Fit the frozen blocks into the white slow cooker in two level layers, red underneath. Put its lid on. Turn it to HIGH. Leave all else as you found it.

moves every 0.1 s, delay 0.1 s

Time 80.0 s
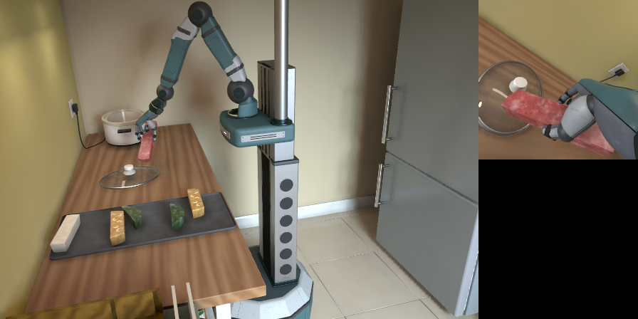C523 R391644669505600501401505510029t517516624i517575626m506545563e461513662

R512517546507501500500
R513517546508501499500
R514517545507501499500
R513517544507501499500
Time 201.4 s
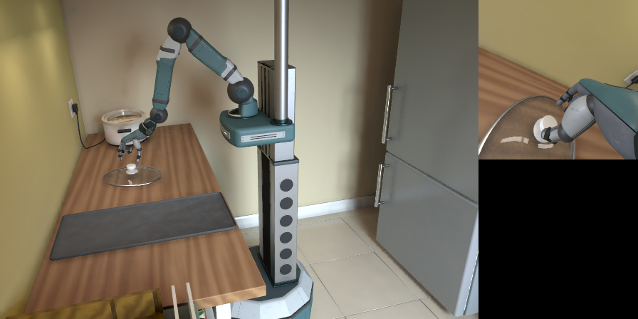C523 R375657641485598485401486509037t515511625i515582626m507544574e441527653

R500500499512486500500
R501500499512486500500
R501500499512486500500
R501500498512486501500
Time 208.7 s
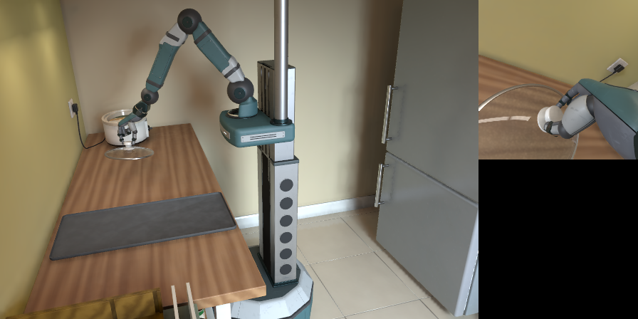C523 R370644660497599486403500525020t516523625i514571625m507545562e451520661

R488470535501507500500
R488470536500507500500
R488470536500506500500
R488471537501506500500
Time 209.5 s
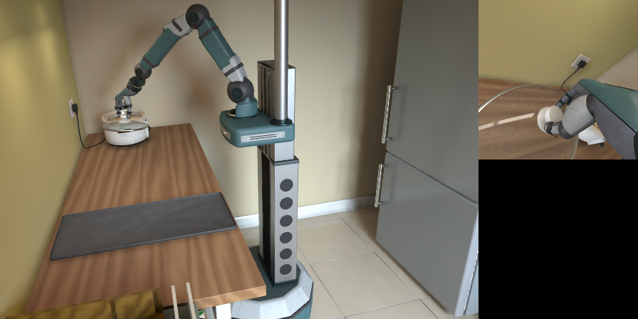C523 R360620693495599487411501546021t515523624i515571625m507545562e458516669

R486486542501506500500
R486490544501506501500
R486493544501506501500
R486496544500506500500
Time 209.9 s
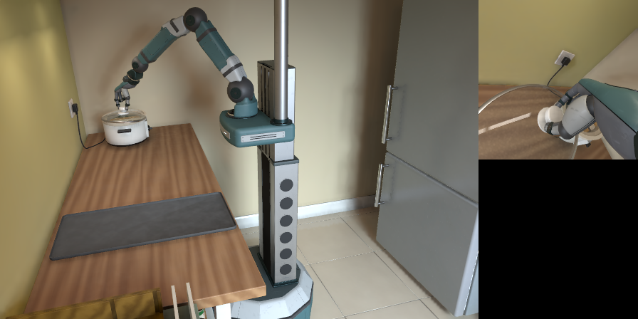C523 R354616712493599489415500553021t515523624i515571625m507545562e455519675

R486498544500506500500
R486500544501505500500
R486500544501505501500
R486500543501505501500
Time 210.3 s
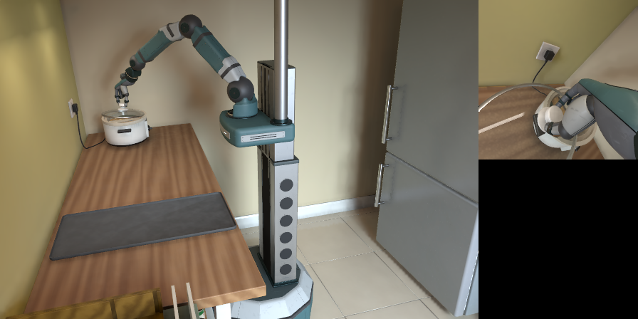C523 R349616728494599490419501559021t515523624i515571625m507545562e449526684

R486500543500505500500
R486501543500505500500
R486500543501504501500
R486499543501504501500
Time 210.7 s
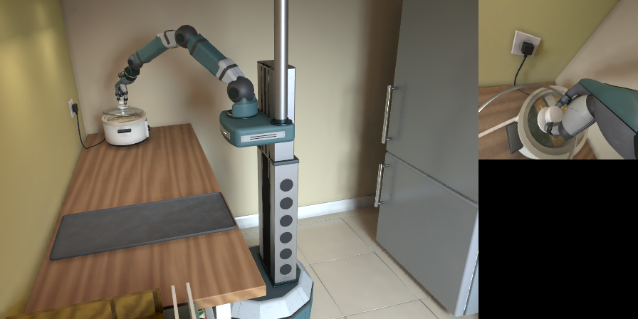C523 R342618750493599490425501566021t515523624i515571625m507545562e442536693

R487499541501504500500
R488499537501503500500
R489498531501503501500
R491497524
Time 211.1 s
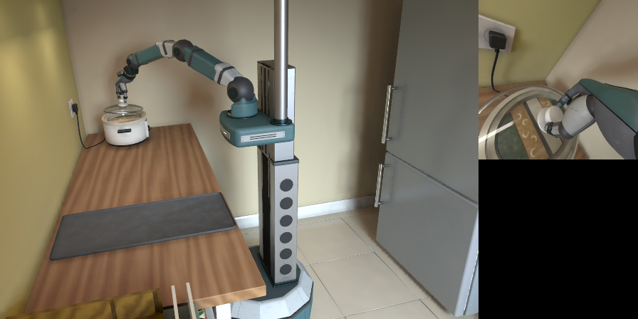C523 R337620767493599491428501569021t515523624i515571625m507545562e436552702

R495496516501501501500
R498496510
R499496504
hold
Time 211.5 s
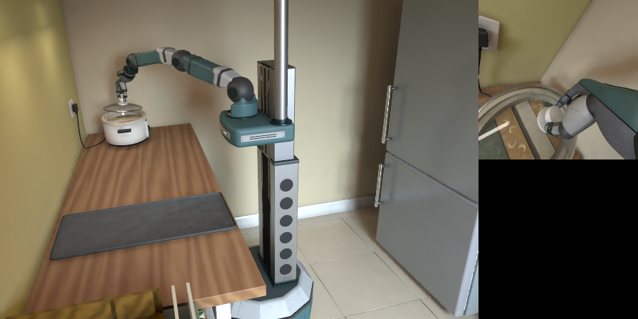C523 R335620773493599492429500571021t515523624i515571625m507545562e433564706

hold
Rt503516496i501486497
hold
hold
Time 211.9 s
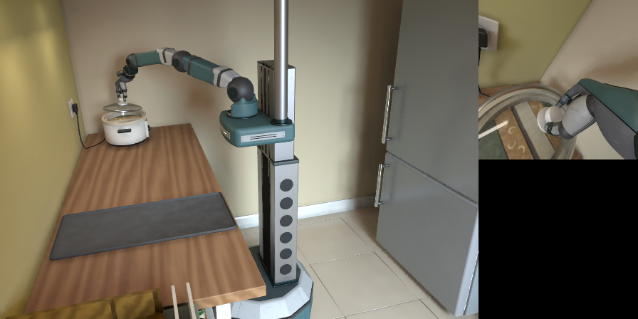C523 R335620773492599492429500571021t515523624i515571625m507545562e433565707

R501496499
R502496497
hold
hold
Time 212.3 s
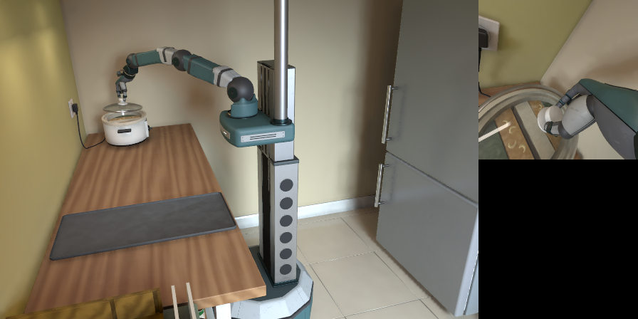C523 R335620773492599492429500571020t516523624i514572625m507545562e434563706

hold
hold
R501500500501498499500
R500504500502496498500
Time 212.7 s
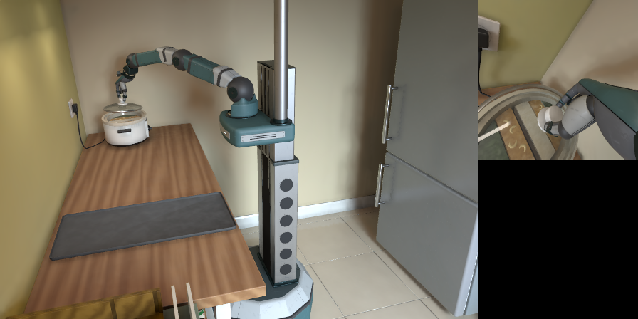C523 R335620773492599492429500570020t516523624i514572625m507545562e434563706

R500509500503494497500t500515497
R499511500504493497500
R500511500503495498500
R500509500502497499500
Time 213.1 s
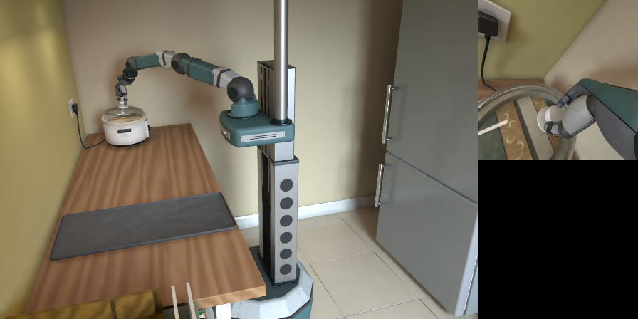C523 R335625773498600496423501564020t516523624i514572625m507545562e433567707

R501508500
R501507499
R500506499
R500506499
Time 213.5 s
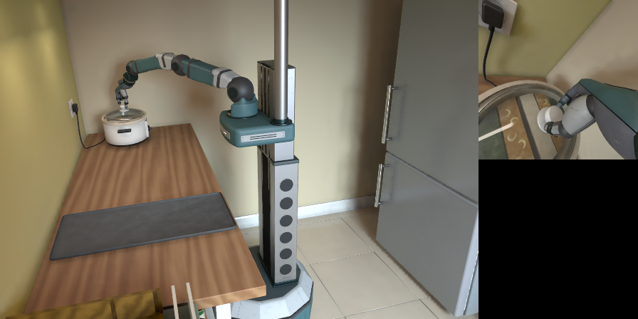C523 R335630773498600497422500562020t515523625i515572625m507545562e432569707

R500505498
R500503499500500500500
R500500499
R500502499t501512497i502489498
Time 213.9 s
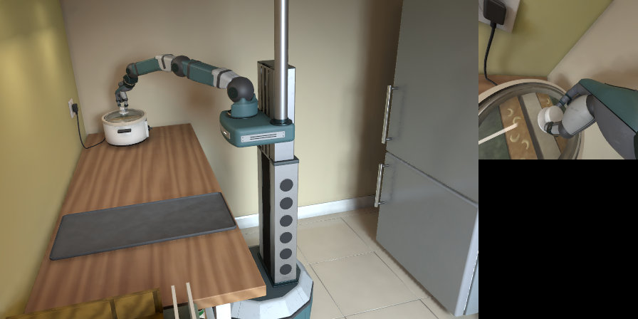C523 R334632773498600498422500562021t515523625i515571625m507545562e432570707

Rt500504499i500496499
Rt500499500i500501500
Rt500497500i500503500
R501501500t500495500i500505500
Rt500490500i500510500m500499505
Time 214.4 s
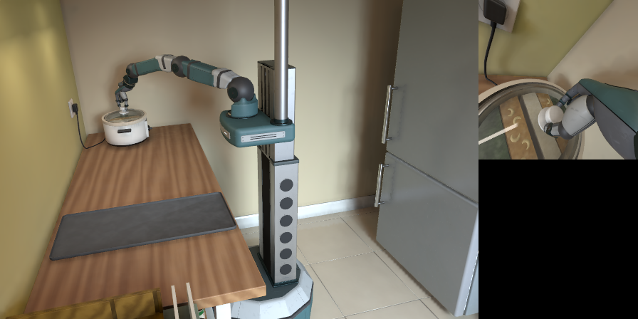C523 R334632772498600497422500562024t515520625i515574625m507545562e432570707

Rt500492500i500507500m500498507
Rt500496500i500503500m500499508
Rm500500506
Rm500500505
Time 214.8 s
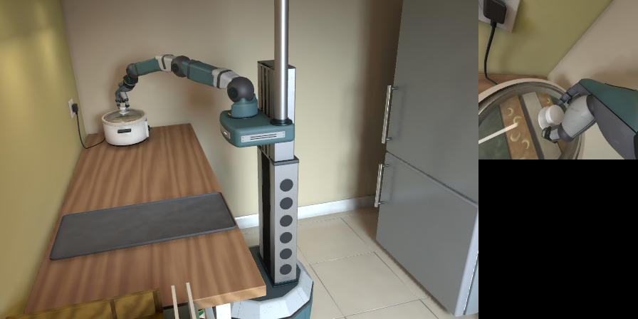C523 R335633772498600497422500562035t515513625i515581625m507543570e432570707

hold
hold
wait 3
R499500500
hold
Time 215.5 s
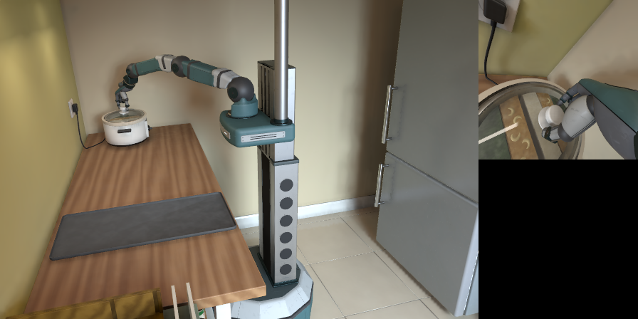C523 R335633772498600497422500562034t515513625i515581625m507543574e432570707

hold
hold
R500493500
R500485500
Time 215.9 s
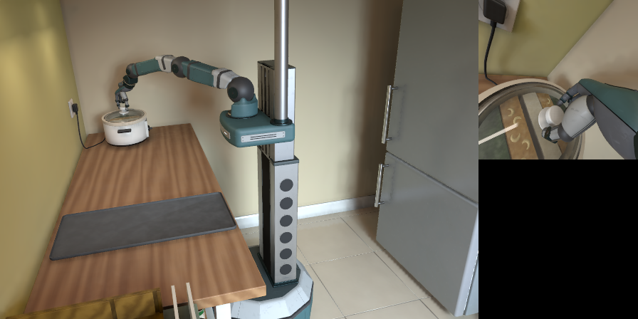C523 R334633772498600497422500562034t515513625i515581625m507543574e431571707

R502473500
R505464501499502501500
R514463503497507503500
R524470505496512506500
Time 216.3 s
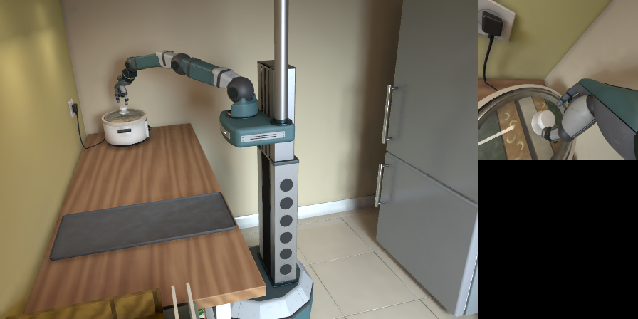C523 R335624773498600497422500563034t515513625i515581625m507543574e433566706

R530482506495515508500
R533495506494516508500
R532510506494515507500
R532521506494515507500
